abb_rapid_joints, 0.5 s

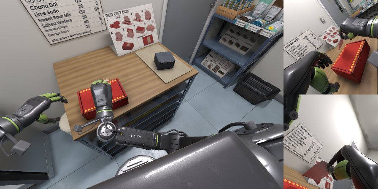R joints 17 0 -62 104 -83 -70 70, 479 38 1038, 91 -15 -38, 38 -2 93, 0, tips 15 44 122, 17 52 124, 6 45 63, -10 43 56, -22 42 51. L joints 6 81 -20 135 48 -28 28, 412 216 1015, 34 -24 -91, -74 52 -42, 59, tips 15 -10 124, 21 -84 125, 4 -84 125, -12 -84 121, -28 -86 109. Torso joints 471. Base. Head -20 54. Camera 90 -22 1430, 55 -20 -81, -34 -94 0
T_ROB_R: MoveAbsJ [16.7,0.0,-61.5,103.9,-83.0,-70.2,70.0], vmax, fine, tool0;
T_ROB_R: g_MoveTo 0.0;
T_ROB_R: Set_thumb [14.9,43.7,122.1];
T_ROB_R: Set_index [16.7,52.2,124.1];
T_ROB_R: Set_middle [6.3,44.8,62.7];
T_ROB_R: Set_ring [-9.9,42.9,56.1];
T_ROB_R: Set_little [-21.8,41.8,50.8];
T_ROB_L: MoveAbsJ [5.8,80.7,-20.4,135.2,48.4,-27.5,28.1], vmax, fine, tool0;
T_ROB_L: g_MoveTo 58.6;
T_ROB_L: Set_thumb [15.2,-10.0,123.8];
T_ROB_L: Set_index [21.3,-83.6,125.0];
T_ROB_L: Set_middle [4.0,-83.5,125.1];
T_ROB_L: Set_ring [-12.3,-83.8,121.4];
T_ROB_L: Set_little [-27.8,-86.3,109.5];
Set_torso [470.9];
Set_base [0.0,0.0,0.0];
Set_head [-19.6,54.0];

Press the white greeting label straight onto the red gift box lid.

T_ROB_R: MoveAbsJ [17.7,0.1,-61.1,99.1,-83.6,-69.4,74.7], vmax, fine, tool0;
T_ROB_R: Set_thumb [19.3,68.4,109.2];
T_ROB_R: Set_index [22.9,24.3,107.2];
T_ROB_R: Set_middle [6.3,44.9,63.4];
T_ROB_R: Set_ring [-10.0,43.1,56.0];
T_ROB_R: Set_little [-21.5,41.8,50.7];
T_ROB_L: MoveAbsJ [33.8,59.9,-31.1,123.7,66.1,-57.8,6.3], vmax, fine, tool0;
T_ROB_L: g_MoveTo 32.4;
T_ROB_L: Set_thumb [15.2,-27.1,123.0];
T_ROB_L: Set_index [21.3,-70.7,124.2];
T_ROB_L: Set_middle [4.0,-72.7,125.2];
T_ROB_L: Set_ring [-12.3,-70.7,121.6];
T_ROB_L: Set_little [-27.8,-72.2,109.6];
Set_base [0.1,0.1,0.0];
